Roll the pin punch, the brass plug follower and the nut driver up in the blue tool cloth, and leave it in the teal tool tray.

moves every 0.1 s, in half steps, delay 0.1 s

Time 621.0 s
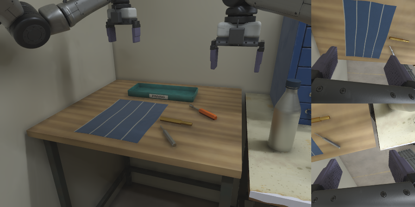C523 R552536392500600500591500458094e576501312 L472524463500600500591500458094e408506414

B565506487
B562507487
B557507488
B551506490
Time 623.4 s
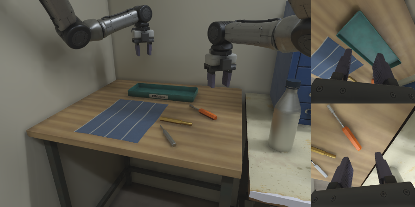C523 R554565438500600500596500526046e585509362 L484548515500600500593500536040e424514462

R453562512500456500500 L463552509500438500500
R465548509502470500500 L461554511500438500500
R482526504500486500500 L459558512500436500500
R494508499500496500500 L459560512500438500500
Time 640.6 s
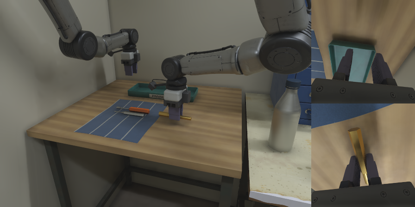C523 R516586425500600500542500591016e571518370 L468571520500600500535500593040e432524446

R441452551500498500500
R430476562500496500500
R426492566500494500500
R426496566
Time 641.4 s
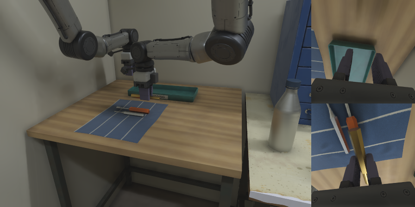C523 R487578451500600499537501593016e547518394 L467571520500600500535500593040e433524446

R454546538
R472552522500498502500
R489550509
R498538504502500500510
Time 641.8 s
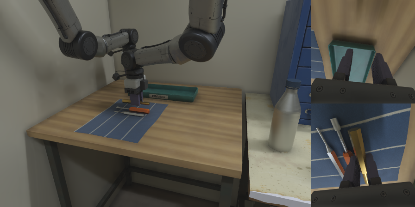C523 R478588459500600499535501594016e531516401 L467571520500600500535500593040e432524446

R500522500502500500508
hold
hold
hold
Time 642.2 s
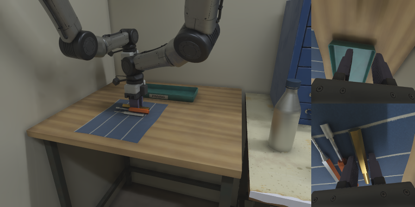C523 R478592459500600500535500594024e528517401 L467571520500600500535500593040e433524446

hold
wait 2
R506476503 L496508474
R517452508500500500516 L491516443
R545448516 L490524415
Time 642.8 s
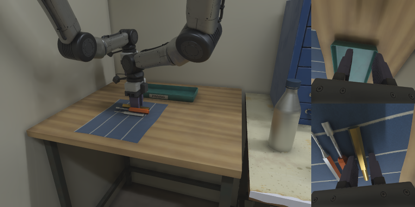C523 R479589460499600500535500594024e529517401 L467572517500600500535500594040e432525444

R572458525e561482514 L487528402
R589480532498500498500 L487534398
R591504532 L487542402
R576530527 L487554419
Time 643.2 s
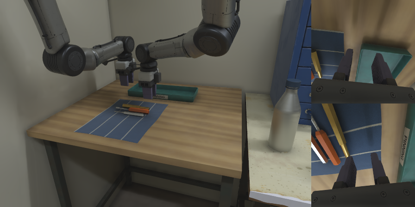C523 R494582465500600500535500594036e541513403 L464579496500600500536500593040e426533426

R556546521 L489564439500498502500
R531548513 L493558467
R512540505 L499544488
R502522502 L500524498
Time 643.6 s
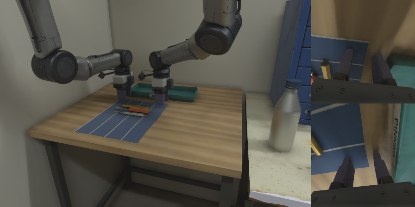C523 R505591468500600499535501594040e542512403 L462591485499600500535500594040e423535414

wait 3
R502502498
R500504498 L500504498
R500504496500500500460 L498504496500500500460
R499504492 L497504492
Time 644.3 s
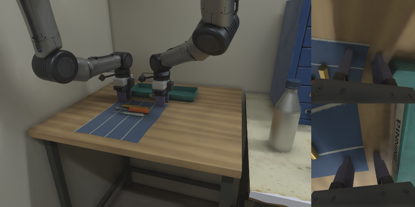C523 R505593469500600499535500594040e540513404 L462593485499600500535500594040e423535414

R497504490 L495504489
R495504486 L495504488
R497504486 L495504489
R499504490 L497504492
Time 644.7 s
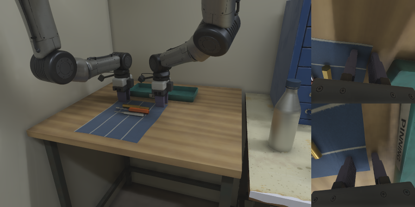C523 R504593467500600499535501594029e541513402 L461593483499600500535500594020e423535412

R499504494 L499504494
hold
hold
hold
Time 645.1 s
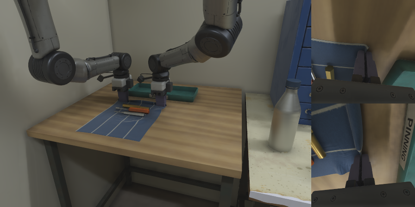C523 R504593466500600499535501594002e542514402 L461593482500600500535500594002e422535411

hold
hold
R502502496 L496502496
R499482486 L493482487
R494460473 L488458475
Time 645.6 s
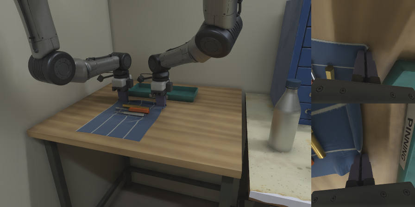C523 R504593466500600500535500594002e542514401 L461593482500600500535500594002e422535410

R488442457 L484442458
R479440440 L477440442
R471462421500500500500 L469462423
R468490411 L466490411e457492418
